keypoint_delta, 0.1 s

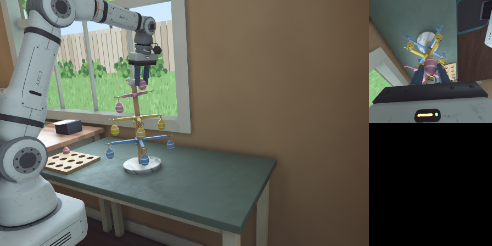R -185 87 1096, -17 98 12, -63 -1 -77, 34. Camera 487, -1 24 97, 100 5 0

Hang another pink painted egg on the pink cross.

R562520526459493504487494497
